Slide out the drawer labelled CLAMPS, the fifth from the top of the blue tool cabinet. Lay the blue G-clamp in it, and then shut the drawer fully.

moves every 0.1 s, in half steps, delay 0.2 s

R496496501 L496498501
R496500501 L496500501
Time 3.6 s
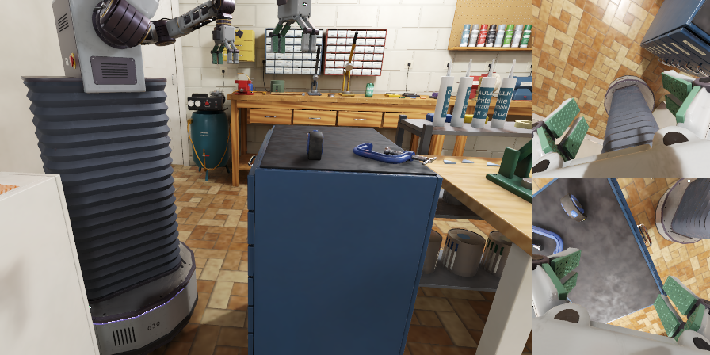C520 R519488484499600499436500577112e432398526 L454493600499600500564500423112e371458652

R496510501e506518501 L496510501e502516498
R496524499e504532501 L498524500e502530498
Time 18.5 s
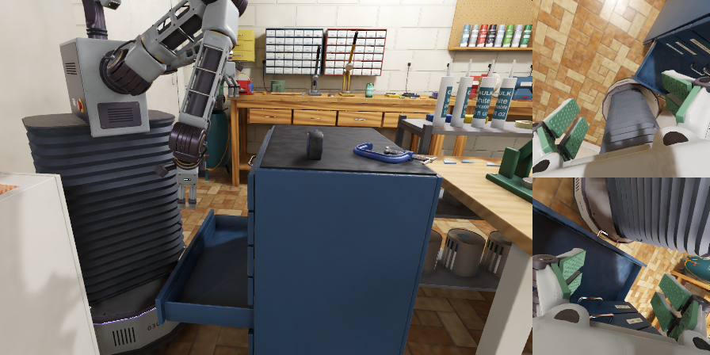C520 R442586461479582553486444581104e469451478 L454528600499600500564501423112e371492652

R545422481487464498500
R547422481487464498500e460478581
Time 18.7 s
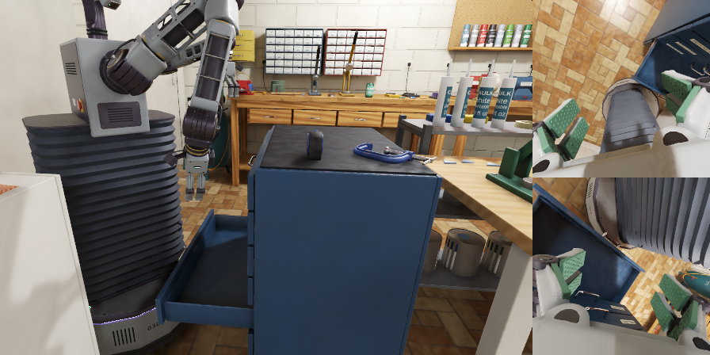C520 R447578459473584546475447581104e466447489 L454528600499600500564501423112e371492652

R549422481487464498500e460482570
R552420482489464498500e463488564
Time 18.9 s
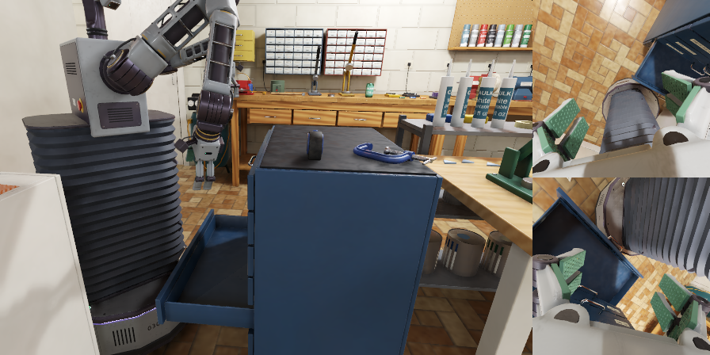C520 R452570457468587538464452580104e462444500 L454528600499600500564501423112e371492652

R554418484489464498500e464492558
R556418486487464498500e465494551
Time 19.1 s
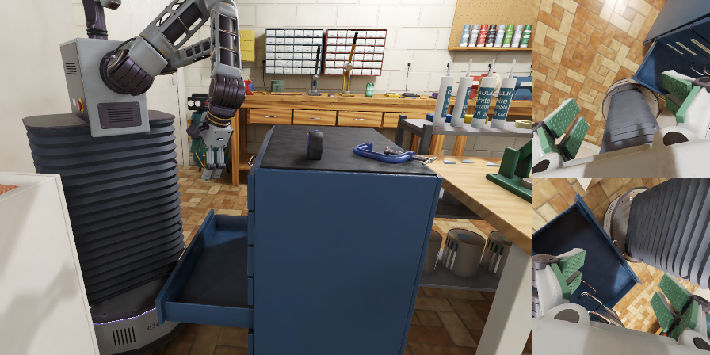C520 R457562455464589528452456576104e457441508 L454528600499600500564501423112e371492652

R557418487487464498500e468494545
R557420487487464498500e470496538
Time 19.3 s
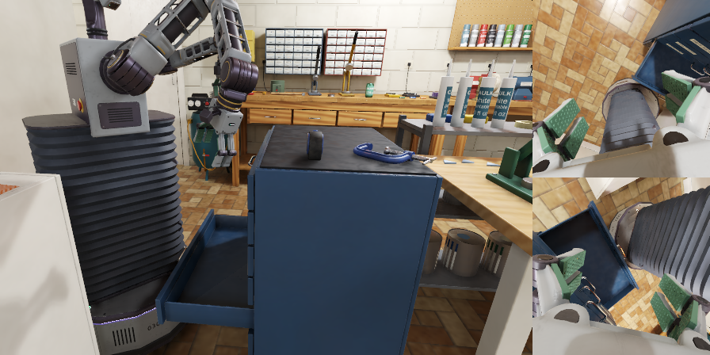C520 R463553453461590519442460571104e453440515 L454528600499600500564501423112e371492652

R557426487487464496500e476500533
R557432489487464496500e481502528
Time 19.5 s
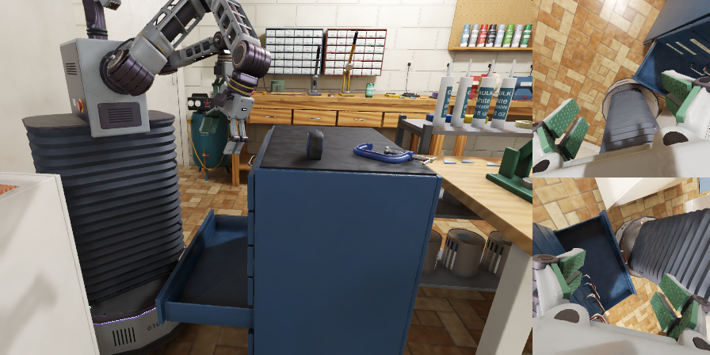C520 R470545452460591510432464564104e449439520 L454528600499600500564501423112e371492652

R559438489487466496500e484502523
R559446489487466496500e491504518
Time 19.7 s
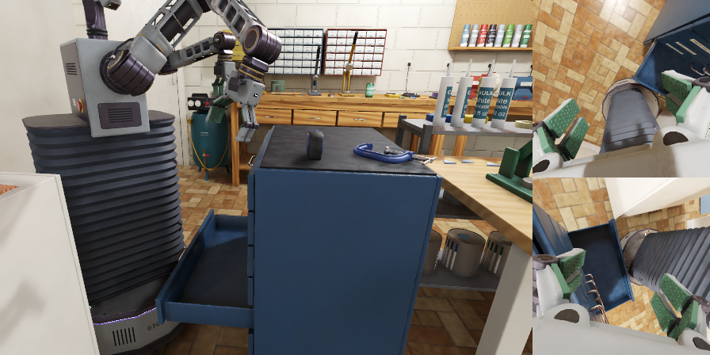C520 R476537451460592500424467556104e445439523 L454528600499600500564501423112e371492652

R561450489485464497500e493504516
R563456490485464495500
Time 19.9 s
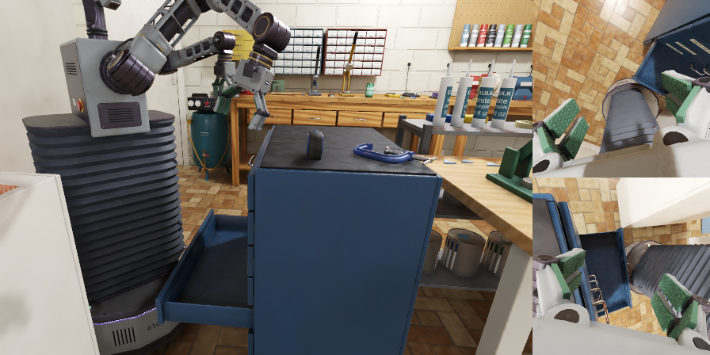C520 R483530450462592490417471547104e443439526 L454528600499600500564501423112e371492652

R565462490487466494500
R571466489487466494500
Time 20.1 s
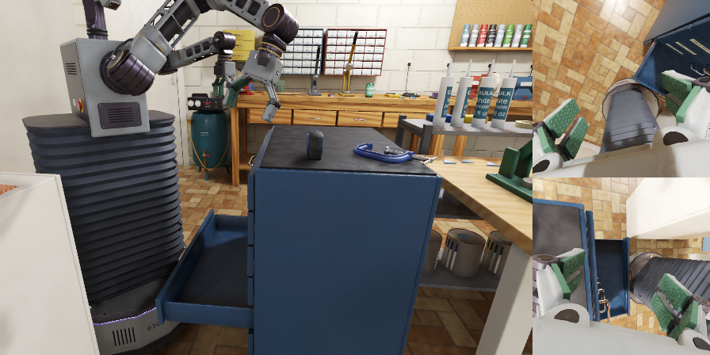C520 R490525448465592480410474536104e442439527 L454528600499600500564501423112e371492652

R573472488486466492500
R577478488486464492500e512508500
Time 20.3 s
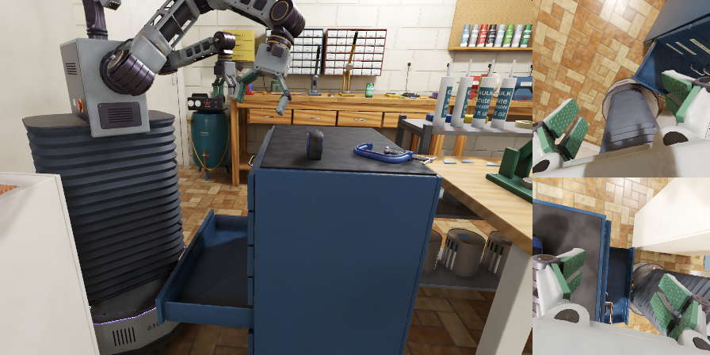C520 R497521447470591471406478525104e442439528 L454528600499600500564501423112e371492652

R579482487486464492500e515508495
R583490489486466490500e519512494
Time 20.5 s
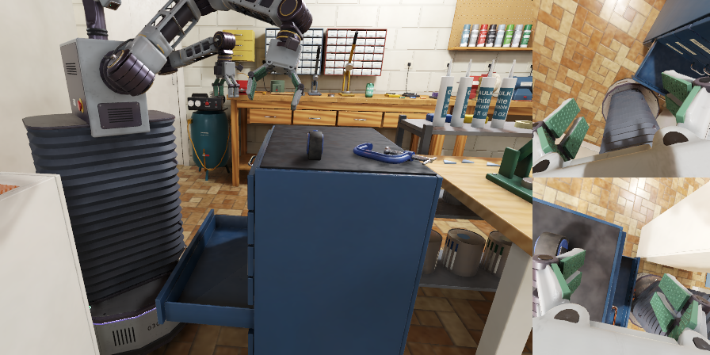C520 R506518446477590463403481514104e443441529 L454528600499600500564501423112e371492652

R585496488486466488500
R589502488488466488500
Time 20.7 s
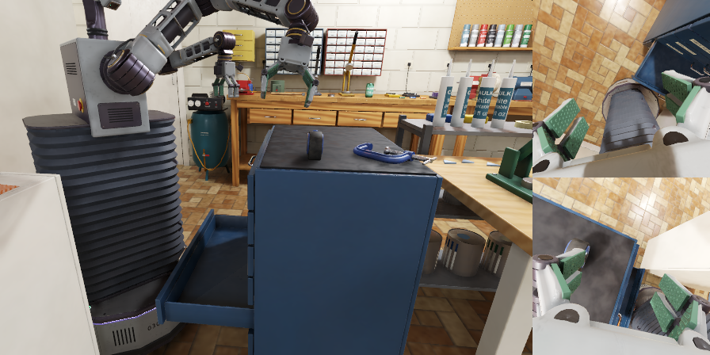C520 R515516445484588456401483501104e445441528 L454528600499600500564501423112e371492652

R591508487488466488500
R595516486487464486500
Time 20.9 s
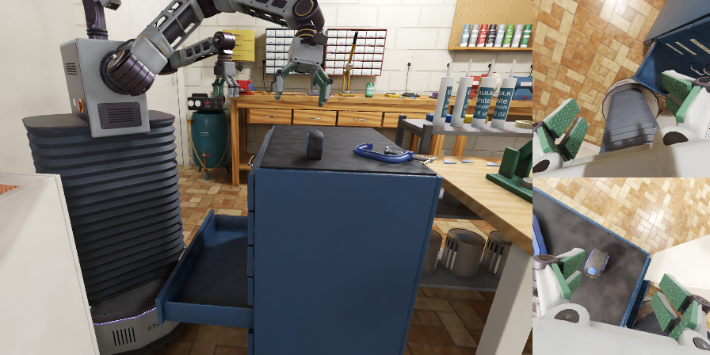C520 R525516443493586450402486489104e447442527 L454528600499600500564501423112e371492652

R597520488487466486500
R599526488489466484500e540522474
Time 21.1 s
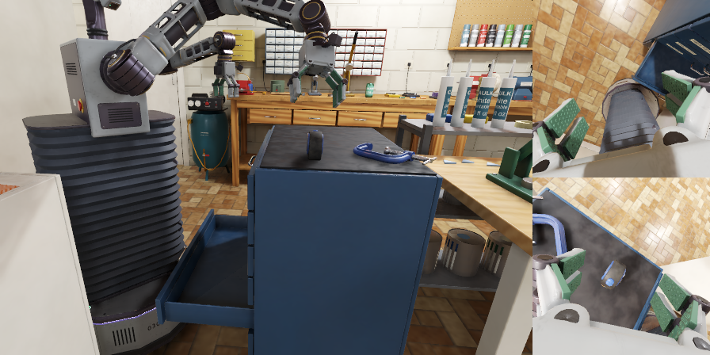C520 R535518442503584446403489477104e451444526 L454528600499600500564501423112e371492652

R599532488491466483500e541522468
R593532487491468483500e541528468
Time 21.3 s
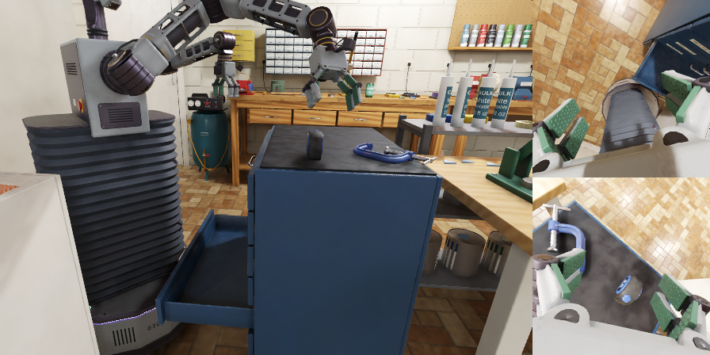C520 R546520441514581443407492465104e455447524 L454528600499600500564501423112e371492652

R584532491491472483500e539530470
R566528494493478485500
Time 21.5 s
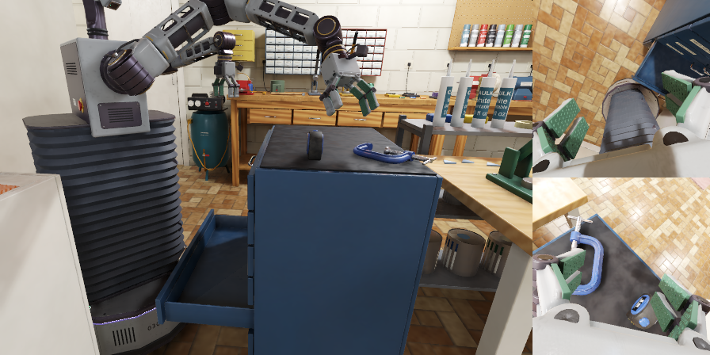C520 R558524439525578443411495454104e459449520 L454528600499600500564501423112e371492652

R546518494496484489500
R522508496499490492500
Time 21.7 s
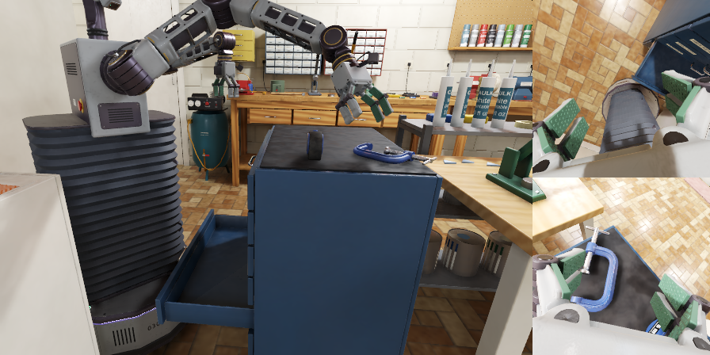C520 R567528438535575444417498445104e463452517 L454528600499600500564501423112e371492652

hold
hold
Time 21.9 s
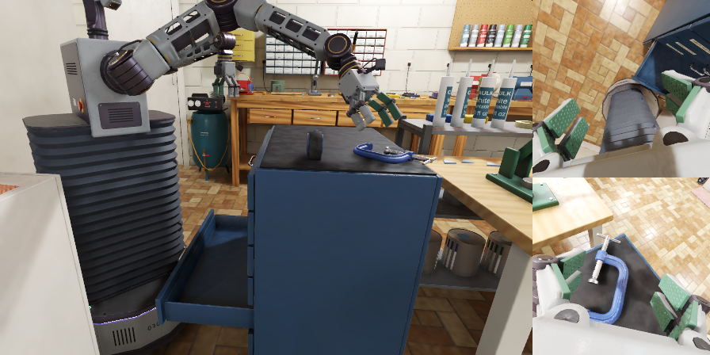C520 R573530438541572445420500440104e465454515 L454528600499600500564501423112e371492652

hold
hold
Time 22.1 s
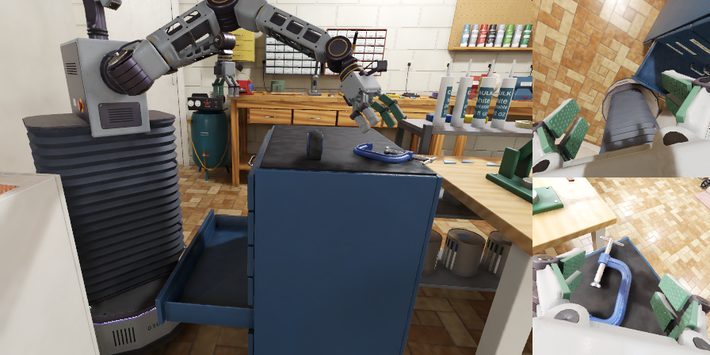C520 R574531437544572445421501438104e466454514 L454528600499600500564501423112e371492652

hold
R496498499
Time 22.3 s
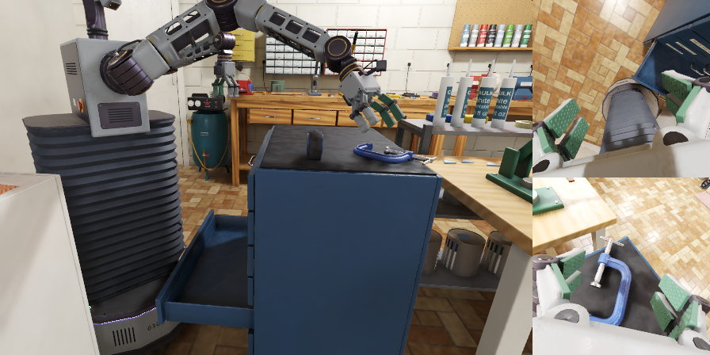C520 R574531437544571445421501438104e465453514 L454528600499600500564501423112e371492652

hold
hold
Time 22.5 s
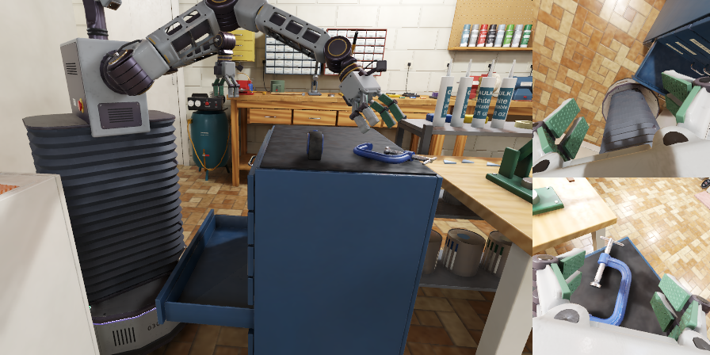C520 R574531437544572446421501438104e465453514 L454528600499600500564501423112e371492652

hold
R505518495
R512540490500502502500
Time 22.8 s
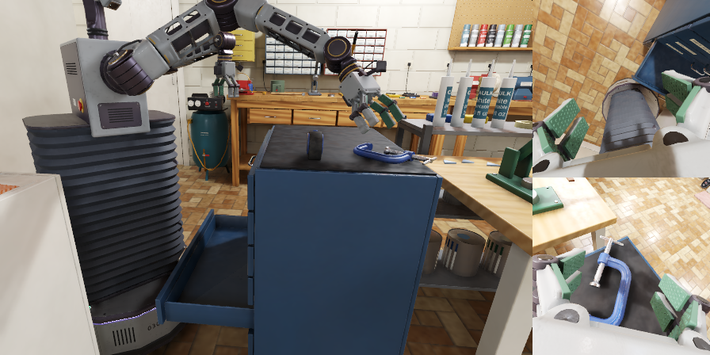C520 R574531437544572446421501438104e465453514 L454528600499600500564501423112e371492652

R517552485498502502500
R517550485
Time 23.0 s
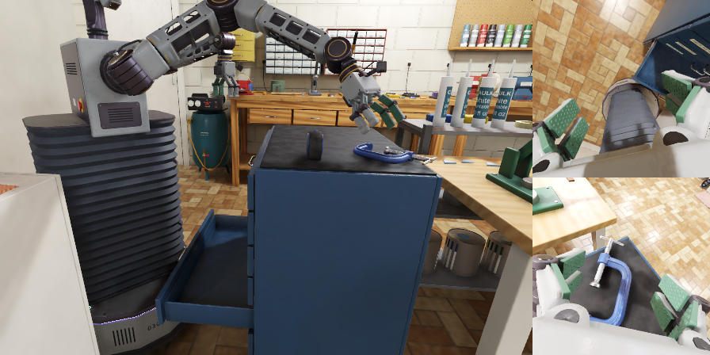C520 R575533437544572446421501438104e467455513 L454528600499600500564501423112e371492652

R512540490500500500500
R507526493
